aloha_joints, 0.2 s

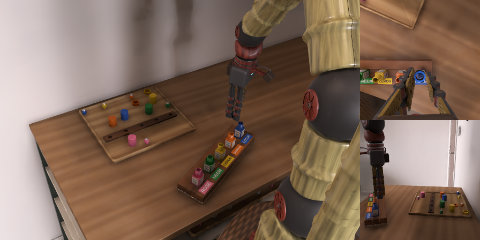R joints 44 5 32 100 1 42 -52, 395 -348 136, 1 0 -100, 13 -99 0, 25. Torso joints 183. Base. Camera -36 504 878, 47 -61 -65, -77 -63 4
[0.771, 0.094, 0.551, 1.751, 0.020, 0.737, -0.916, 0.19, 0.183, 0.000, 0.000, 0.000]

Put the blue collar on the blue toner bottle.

[0.802, 0.093, 0.565, 1.769, 0.005, 0.712, -0.937, 0.16, 0.185, 0.000, 0.000, 0.000]
